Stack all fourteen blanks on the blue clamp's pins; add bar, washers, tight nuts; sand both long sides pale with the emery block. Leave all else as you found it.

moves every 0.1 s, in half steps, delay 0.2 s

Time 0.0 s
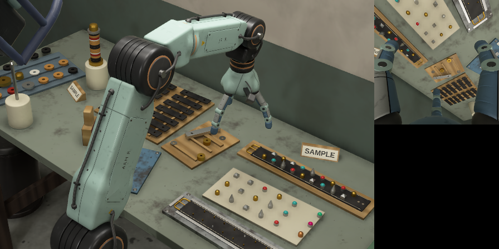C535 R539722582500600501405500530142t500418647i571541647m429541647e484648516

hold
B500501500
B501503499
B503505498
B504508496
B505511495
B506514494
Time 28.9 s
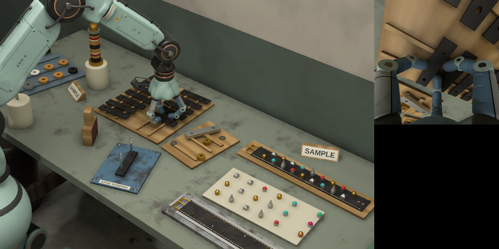C535 R489772651500600500561500579028t500475632i517511631m483511632e425661620

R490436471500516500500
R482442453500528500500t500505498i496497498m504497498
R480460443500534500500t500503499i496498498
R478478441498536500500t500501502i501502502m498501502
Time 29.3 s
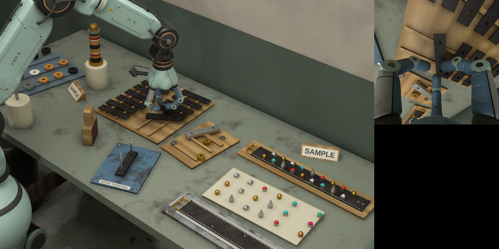C535 R488760647500600500568500573020t500480631i515508631m486508631e420656617

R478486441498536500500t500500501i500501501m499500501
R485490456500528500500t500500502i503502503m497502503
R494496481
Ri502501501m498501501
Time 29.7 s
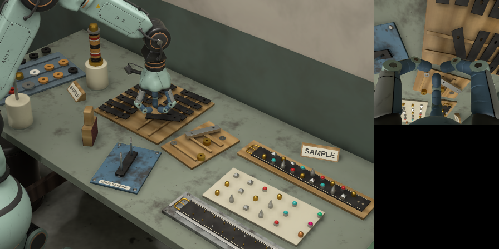C535 R483755634501600500585499553018t500481632i514508631m486508631e413649610

hold
R501502506500492500500t500490500i509505500m491505500
R506506519500478498500i509505500
R511510532500466498500
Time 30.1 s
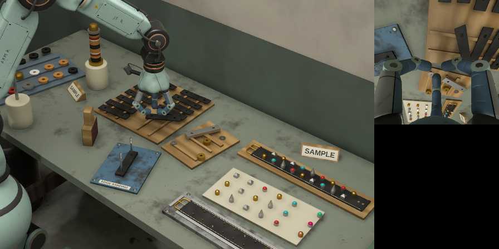C535 R483755633500600500585499552024t500480633i517510633m483510633e412648609

R512512536498460498500t500497500i504502500m496502500
R511512534498460498500
R510512531500460498500
R508514531500462498500
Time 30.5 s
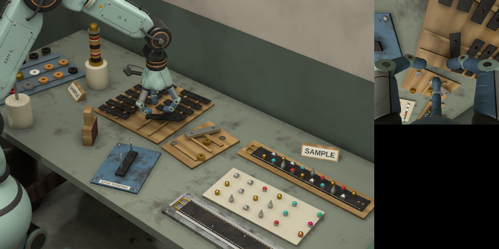C535 R485757640502600499570499571041t500472633i524514633m476514633e414650612

R510516531499462496500
R510518529499462496500
R508520527500460498500
R507522525500460498500
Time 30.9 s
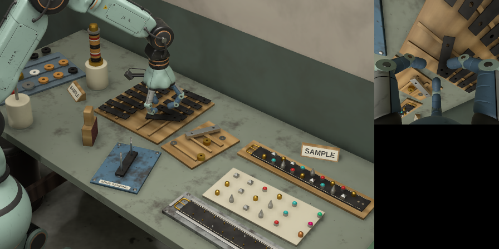C535 R487760646504600499547499588042t500471633i525514633m475514633e417653615

R507526523498462498500
R506522519498470498500
R504512509500486498500
R500502502
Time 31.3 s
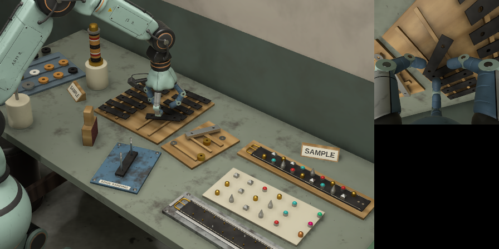C535 R488765652505600499519500598042t500471633i525514633m475514633e420657618

hold
R500500500500500500500
R500506500500500502500
R500516498501498504500
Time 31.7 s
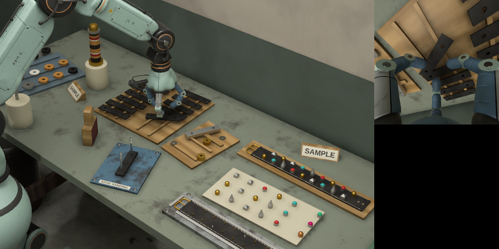C535 R489766652506600499516500599042t500471633i525514633m475514633e420657619

R502522498503498505500
R502522500
R502516500500500500500
R500512500
